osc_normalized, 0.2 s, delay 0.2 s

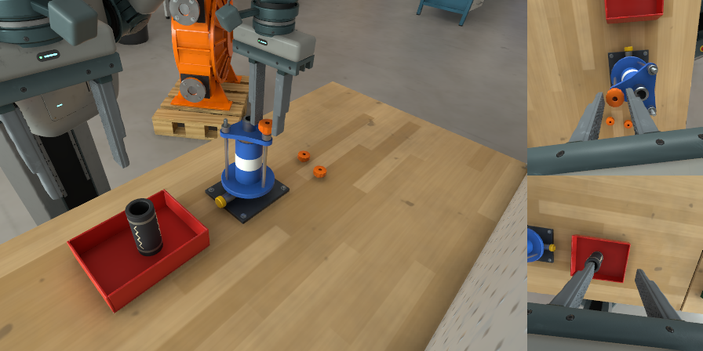R 481 -279 265, 0 0 -100, -33 -94 0, 74. L 600 6 214, 0 0 -100, -96 27 0, 39. Camera 797 -474 541, -28 69 -66, 91 42 5

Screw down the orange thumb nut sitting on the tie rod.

[0.000, 0.000, 0.000, 0.000, 0.000, 0.000, -0.15, 0.000, 0.000, 0.000, 0.001, 0.001, 0.081, 0.38]
